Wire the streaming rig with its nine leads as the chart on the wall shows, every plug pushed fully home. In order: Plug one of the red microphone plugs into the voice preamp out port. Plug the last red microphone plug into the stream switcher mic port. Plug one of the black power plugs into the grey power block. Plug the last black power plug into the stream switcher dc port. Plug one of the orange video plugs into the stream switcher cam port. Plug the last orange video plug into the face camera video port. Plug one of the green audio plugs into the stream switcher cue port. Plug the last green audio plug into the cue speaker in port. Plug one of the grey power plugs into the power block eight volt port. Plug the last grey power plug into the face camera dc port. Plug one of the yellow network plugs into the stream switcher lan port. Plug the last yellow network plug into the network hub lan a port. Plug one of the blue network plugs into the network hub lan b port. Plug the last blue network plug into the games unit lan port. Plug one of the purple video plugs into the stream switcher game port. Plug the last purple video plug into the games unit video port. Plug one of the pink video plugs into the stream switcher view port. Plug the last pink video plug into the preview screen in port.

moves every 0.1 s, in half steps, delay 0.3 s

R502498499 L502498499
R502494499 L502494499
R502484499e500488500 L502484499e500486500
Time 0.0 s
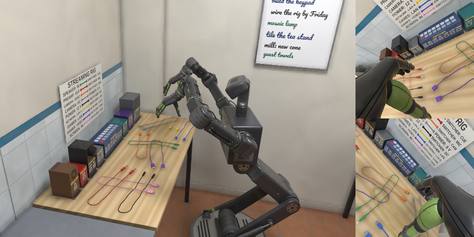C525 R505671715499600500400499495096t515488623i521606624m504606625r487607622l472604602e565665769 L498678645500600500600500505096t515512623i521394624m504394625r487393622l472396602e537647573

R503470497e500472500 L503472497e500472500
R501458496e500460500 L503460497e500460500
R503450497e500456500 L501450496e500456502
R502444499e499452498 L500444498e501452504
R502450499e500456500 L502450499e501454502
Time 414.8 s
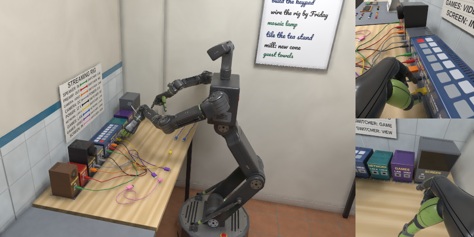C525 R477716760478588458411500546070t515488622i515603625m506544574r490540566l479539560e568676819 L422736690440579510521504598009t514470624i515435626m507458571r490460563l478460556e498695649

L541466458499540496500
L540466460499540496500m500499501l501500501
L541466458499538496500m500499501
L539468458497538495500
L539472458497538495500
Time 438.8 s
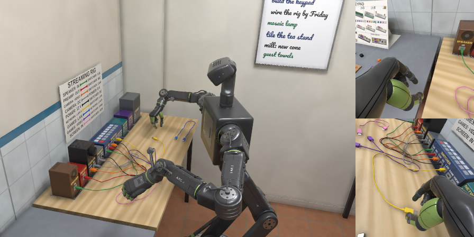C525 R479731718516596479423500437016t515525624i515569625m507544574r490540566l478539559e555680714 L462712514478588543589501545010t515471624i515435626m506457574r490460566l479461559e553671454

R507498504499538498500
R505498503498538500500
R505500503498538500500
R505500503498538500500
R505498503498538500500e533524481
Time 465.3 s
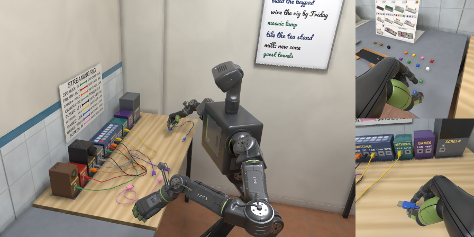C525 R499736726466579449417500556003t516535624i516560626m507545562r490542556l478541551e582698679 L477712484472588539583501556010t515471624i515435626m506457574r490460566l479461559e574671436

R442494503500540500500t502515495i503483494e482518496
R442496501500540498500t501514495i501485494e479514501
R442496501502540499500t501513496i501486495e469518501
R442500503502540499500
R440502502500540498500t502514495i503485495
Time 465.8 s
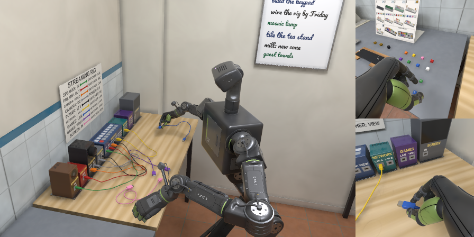C525 R483734727451580465442500581003t516535624i517560626m507545562r490543556l478541551e580701677 L477712484472588539583501556010t515471624i515435626m506457574r490460566l479461559e574671436

R440506502500538498500t502517494i503483494
R442508503502538499500t502520492i503480492
R442506503502540499500t501513496i501486495
R442506501500540498500t502514496i503485495
R440506501500540498500t502516494i503482493
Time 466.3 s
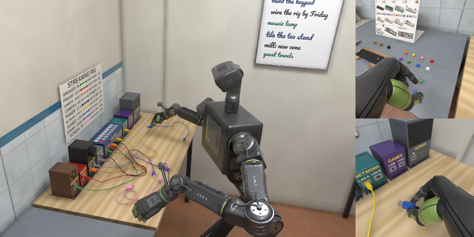C525 R467735729443581484474501597003t516535624i516560626m507545562r490543556l478541551e568708676 L476712484472588539583501556010t515471624i515435626m506457574r490460566l479461559e574671436

R438508502502538499500t502515495i503484494
R437514504502532499500t501514495i502485495
R441524505502524500500
R454526506502514500500t501513496i502486495
R468524505t501515495i503483494
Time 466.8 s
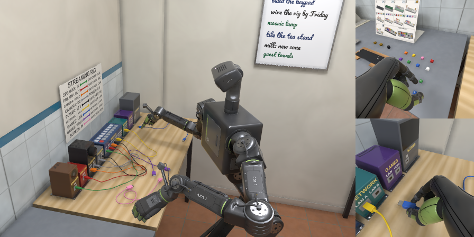C525 R451737730442581505510501600002t517535624i516559626m507545562r490543556l478541551e546716672 L476712484472588539583501556010t515471624i515435626m506457574r490460566l479461559e574671436

R487512503t502518493i504480492
Rt501516494i503483493e499496506
Rt501512496i502486495
hold
hold
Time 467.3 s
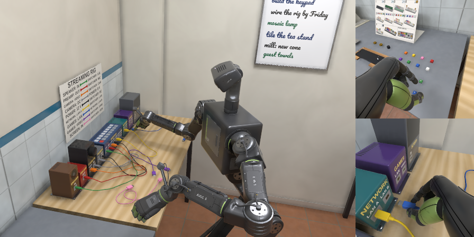C525 R439744732443581512521500598002t516535624i516560626m507545562r490543556l478541551e532715669 L476712484472588539583501556010t515471624i515435626m506457574r490460566l479461559e574671436

Rt501513496
hold
hold
hold
R493494503501502502500
R484492507501506504500
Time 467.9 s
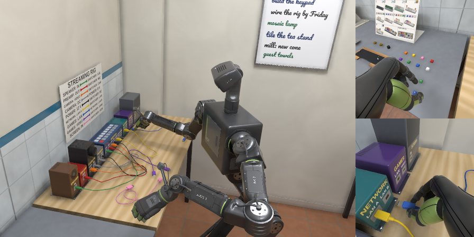C525 R440744732443581512521500598003t516535624i516559626m507545562r490543556l478541551e532715670 L476712484472588539583501556010t515471624i515435626m506457574r490460566l479461559e574671436

R480490508503506505500
R480490506503504505500
R483492504
R487496503501502502500
R489498502
R489498502
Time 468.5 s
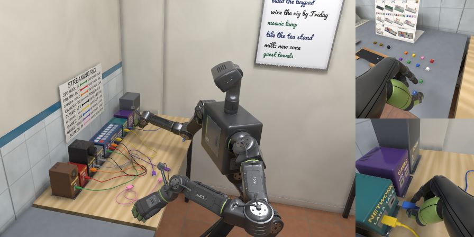C525 R435742734441579516525499597003t516535624i516559626m507545562r490543556l478541551e528714669 L476712484472588539583501556010t515471624i515435626m506457574r490460566l479461559e574671436

R492494500
hold
R502498500t502513496
R501502502
R498500501498502500500
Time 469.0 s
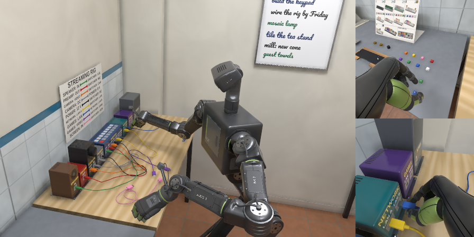C525 R432742735440579517525499597003t516535624i516559626m507545562r490543556l478541551e524713669 L476712484472588539583501556010t515471624i515435626m506457574r490460566l479461559e574671436

R494494499
Rt503515495i502486495
R498496500t504518494i502483494
Rt504520492i503480492
Rt504523491i503477490
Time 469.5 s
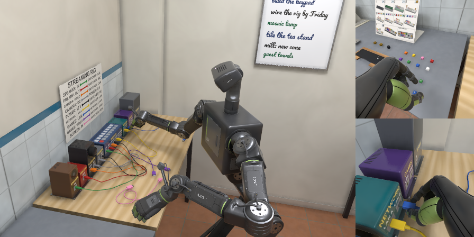C525 R431742735441579516526500596003t516535624i516559626m507545562r490543556l478541551e523712669 L476712484472588539583501556010t515471624i515435626m506457574r490460566l479461559e574671436

Rt505528488i505472487
R494498499502498500500t505529487i502469484
R488496497504494501500i498468483
R488498497502498500500t507528487i503469484
R488498499498502501500i506470485
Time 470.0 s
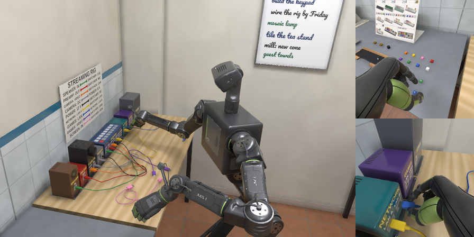C525 R432742735441579517527500596001t517536624i525559626m507545562r490543556l478541551e523712669 L476712484472588539583501556010t515471624i515435626m506457574r490460566l479461559e574671436

R488498499498504501500
R488498499498504501500
R486500499498504501500
R482498500498504501500t509529487
R480498499498502501500
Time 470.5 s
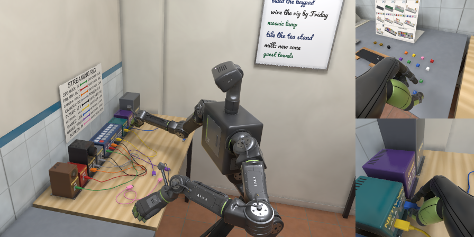C525 R430742735441579517527500596001t514536624i516560626m507545562r490543556l478541551e520712669 L476712484472588539583501556010t515471624i515435626m506457574r490460566l479461559e574671436

R478498499498502501500
R482498496
R485498492t511529487
hold
R486500497
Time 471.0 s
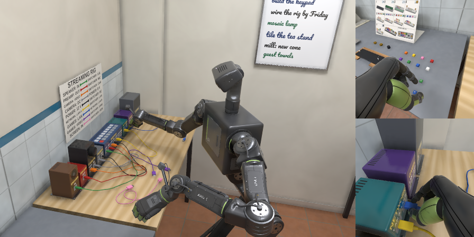C525 R428742735441579517531502595001t513537624i516560626m507545562r490543556l478541551e517710668 L477712484472588539583501556010t515471624i515435626m506457574r490460566l479461559e574671436

R488500497
R492500500501496502500t512527487
R494500501504494501500
R496500501502494500500
hold
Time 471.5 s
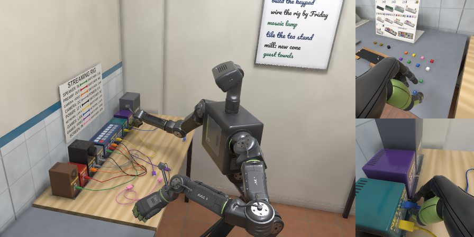C525 R428742735441579517531502595000t513537623i515561626m507545562r490543556l478541551e517710668 L477712484472588539583501556010t515471624i515435626m506457574r490460566l479461559e574671436

hold
Rt509522491i505477490
Rt503507498i501492498
Rt500499500i500501500
Rt501497500i500503500
Rt501495500i500504500
Rt501493500i500504499m500499505r500498503l500500503
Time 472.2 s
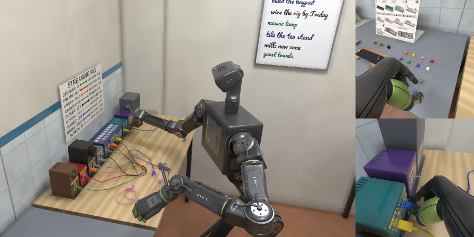C525 R428742735441579517528501596002t514536624i515561626m507545562r490543556l478541551e518711668 L477712484472588539583501556010t515471624i515435626m506457574r490460566l479461559e574671436

Rm500499504r500499503l500499503
Rt501497501i500500499m500499507r500498507l501498506
R504492499i500499500m500500503r500500504l501499504
R508478500m500498505r500500503l500500503
R515464497502498500500m500499504r500500502l500500502
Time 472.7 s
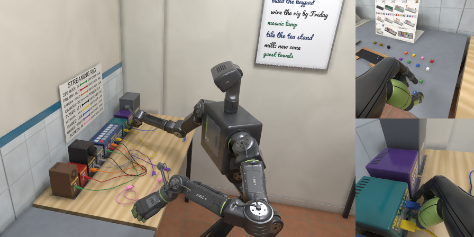C525 R427742735441579516528501596011t515529624i515566625m507544566r490542558l478541553e517711668 L476712484472588539583501556010t515471624i515435626m506457574r490460566l479461559e574671436

R536460496500490500500i500499500r500500502e548504521
R559464493500478500500r500500502
R578474491500470500500m499501502l501500501
R587486489500464500500r500499501
R589492490498462501500r500499501
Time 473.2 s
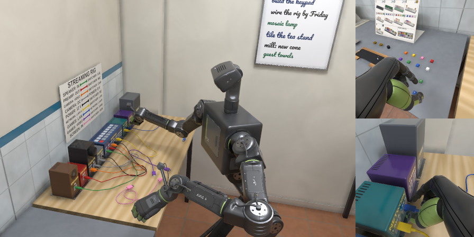C525 R430737734440579515525500597011t515528625i515566625m507543572r490541564l478540558e523711670 L476712484472588539583501556010t515471624i515435626m506457574r490460566l479461559e574671436

R589494490498462501500
R588494492500462500500e610482511
R588494492500460500500
R587494489500460502500
R587494489500462502500
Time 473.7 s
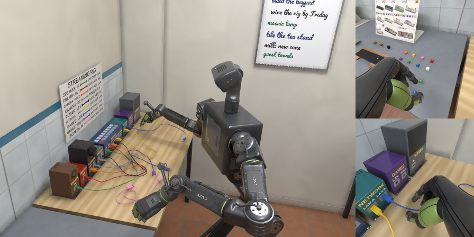C525 R452733731438579496494501600011t515528625i515565625m506543574r490540566l479540559e551713675 L476712484472588539583501556010t515471624i515435626m506457574r490460566l479461559e574671436

R587498489500462500500
R585502489498462500500
R583506488498462501500
R583508488500460502500
R585512489500460502500
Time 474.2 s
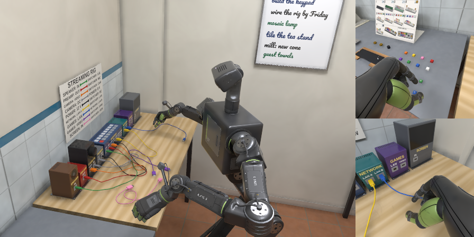C525 R476732728444579475459499591011t515528625i515565625m506543574r490540566l479540559e577705676 L476712484472588539583501556010t515471624i515435626m506457574r490460566l479461559e574671436

R583514488500460502500
R581516486500460500500
R581516486500460500500
R581516488500462500500
R581516488500462500500
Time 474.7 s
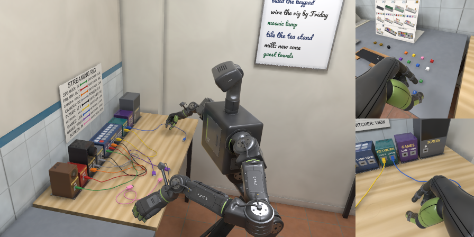C525 R499736725455579457430499572011t515528625i515565625m506543574r490540566l479540559e588701672 L477712484472588539583501556010t515471624i515435626m506457574r490460566l479461559e574671436

R576514489500464500500
R568512489500468500500
R551510491500474500500e491496510
R534506494500482500500e487506505
R515502495500490500500e489508504
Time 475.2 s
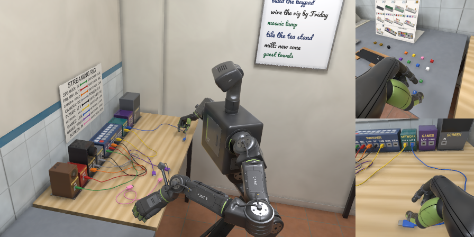C525 R521741722472579445410499544011t515528625i515565625m506543574r490540566l479540559e590699672 L477712484472588539583501556010t515471624i515435626m506457574r490460566l479461559e574671436

hold
hold
hold
hold
hold
